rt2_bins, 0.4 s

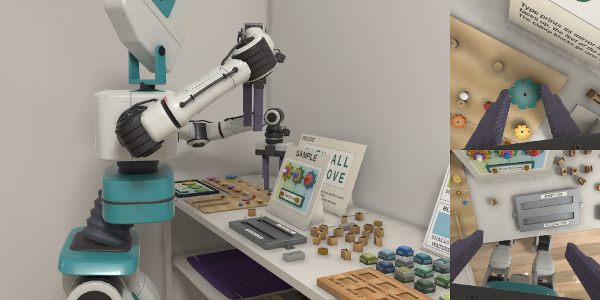R 371 31 304, 0 0 -100, 0 -100 0, 128. L 520 330 43, 1 0 -100, 79 -61 1, 47. Base. Camera 59 -1370 448, 16 98 -15, 99 -16 0

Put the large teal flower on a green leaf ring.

0 128 128 128 128 128 128 0 76 173 130 128 129 175 172 128 128 128
